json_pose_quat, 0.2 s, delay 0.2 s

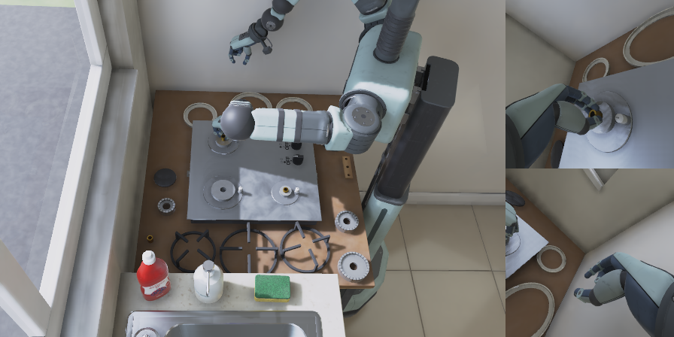R 498 -140 231, -1 1 -100, 98 18 -1, 13, tips 13 21 105, 13 58 105, 5 36 62, -8 34 55. L 474 64 77, -2 1 -100, -91 42 2, 8, tips 12 -29 104, 20 -48 104, 5 -52 104, -8 -36 47. Base. Camera 124 1096 1429, 13 -56 -81, -95 -31 6
{"right": {"position": [0.498, -0.140, 0.231], "rotation": [0.007, -0.638, -0.770, 0.001], "gripper": 0.013, "thumb": [0.013, 0.021, 0.105], "index": [0.013, 0.058, 0.105], "middle": [0.005, 0.036, 0.062], "ring": [-0.008, 0.034, 0.055]}, "left": {"position": [0.474, 0.064, 0.077], "rotation": [0.008, 0.537, -0.843, -0.009], "gripper": 0.008, "thumb": [0.012, -0.029, 0.104], "index": [0.020, -0.048, 0.104], "middle": [0.005, -0.052, 0.104], "ring": [-0.008, -0.036, 0.047]}, "base": [0.000, 0.000, 0.000]}

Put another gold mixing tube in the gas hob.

{"right": {"position": [0.498, -0.139, 0.231]}, "left": {"position": [0.472, 0.064, 0.075], "rotation": [-0.019, 0.537, -0.843, -0.002], "gripper": 0.000, "thumb": [0.013, -0.045, 0.098], "index": [0.018, -0.043, 0.102], "middle": [0.005, -0.041, 0.099], "ring": [-0.008, -0.035, 0.047]}}
